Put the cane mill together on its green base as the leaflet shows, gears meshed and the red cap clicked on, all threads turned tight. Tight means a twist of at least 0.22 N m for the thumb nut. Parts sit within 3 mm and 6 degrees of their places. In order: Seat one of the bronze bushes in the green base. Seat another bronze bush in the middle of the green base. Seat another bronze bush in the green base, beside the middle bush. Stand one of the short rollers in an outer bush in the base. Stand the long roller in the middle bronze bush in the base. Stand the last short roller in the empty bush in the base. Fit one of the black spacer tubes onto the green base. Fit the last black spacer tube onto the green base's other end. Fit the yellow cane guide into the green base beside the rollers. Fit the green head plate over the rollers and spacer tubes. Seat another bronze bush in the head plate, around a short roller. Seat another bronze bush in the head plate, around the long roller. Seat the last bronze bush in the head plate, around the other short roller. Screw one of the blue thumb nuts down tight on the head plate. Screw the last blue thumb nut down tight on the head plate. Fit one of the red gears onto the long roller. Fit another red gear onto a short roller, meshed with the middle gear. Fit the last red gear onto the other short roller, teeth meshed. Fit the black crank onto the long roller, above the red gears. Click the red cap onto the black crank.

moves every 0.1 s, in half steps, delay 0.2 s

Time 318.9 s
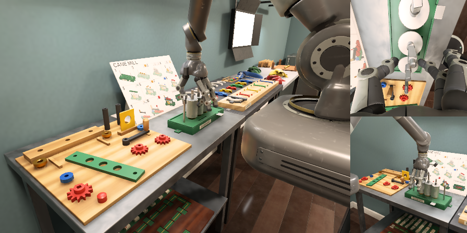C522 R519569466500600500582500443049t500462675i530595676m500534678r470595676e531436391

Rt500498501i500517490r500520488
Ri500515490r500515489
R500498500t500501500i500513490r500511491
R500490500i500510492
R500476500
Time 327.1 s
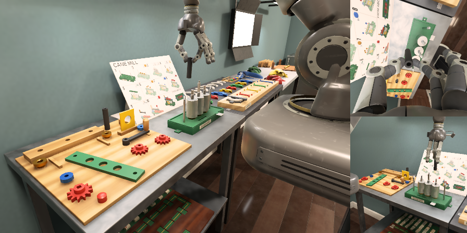C522 R520526489500600500590500457013t500481675i530594676m500517678r470594676e538434395

R577524530
R558532522
R530532511
R510526503
R500516500
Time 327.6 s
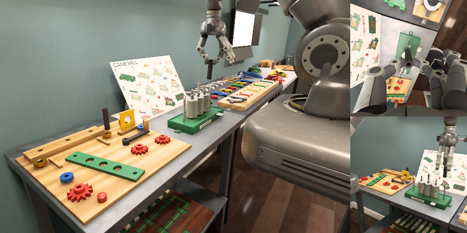C522 R543530498500600499590500457013t500481675i530594676m500517678r470594676e545436403

R498508499
hold
R500502500
R500502500
hold
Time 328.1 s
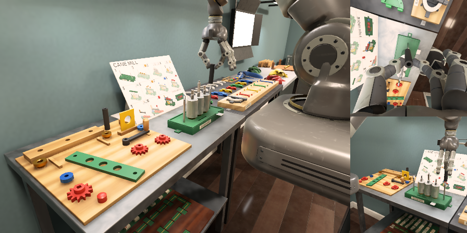C522 R544535498500600499590499457013t500481675i530594676m500517678r470594676e545437404

hold
hold
R498506501499500498500
R498512501497500495500
R496516501497500495500
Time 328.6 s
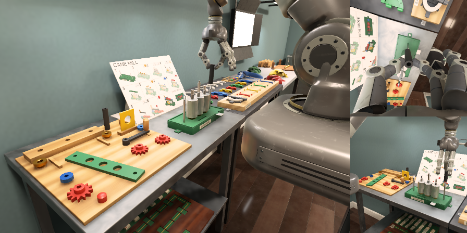C522 R544535498501600499590499457013t500481675i530594676m500517678r470594676e545437404

R498514501
R500512500499500498500
R500512500
R498516499500500500500
R500518500
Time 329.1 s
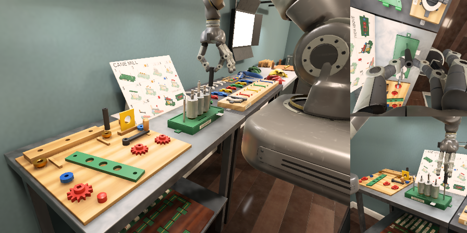C522 R544539498504600497590495457013t500481674i530594676m500517677r470594676e543440406

R501520498
R499520498
R498518499
Rt500533483
hold
